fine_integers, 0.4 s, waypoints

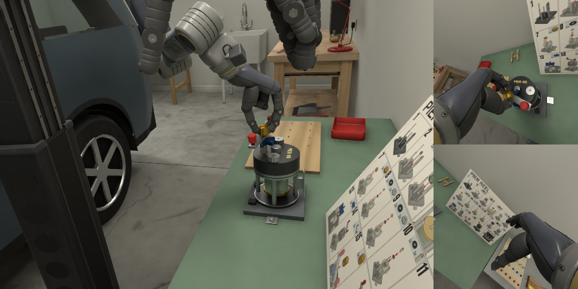R 368 -393 1248, 0 0 -100, 100 0 0, 96, tips 15 -12 123, 21 106 124, 4 106 125, -13 107 122, -28 104 102. L 415 -19 1036, 0 0 -100, -91 -43 0, 16, tips 15 -30 124, 24 -62 125, 6 -61 125, -10 -42 56, -22 -42 51. Base. Camera 389 -649 1288, -11 90 -42, 99 8 -8
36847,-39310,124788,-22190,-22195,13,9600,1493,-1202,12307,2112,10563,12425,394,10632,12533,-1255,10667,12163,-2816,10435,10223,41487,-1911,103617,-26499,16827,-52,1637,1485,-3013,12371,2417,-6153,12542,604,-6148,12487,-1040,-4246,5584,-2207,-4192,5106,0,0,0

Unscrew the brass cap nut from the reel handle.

36814,-39296,124776,-22195,-22200,10,9600,1492,-1201,12307,2112,10562,12425,393,10631,12533,-1256,10666,12164,-2816,10434,10224,41463,-1929,103596,-27448,15254,-15,196,1687,-3988,12111,2282,-5576,12353,598,-5738,12336,-1060,-4266,5548,-2139,-4116,5095,1,-5,0
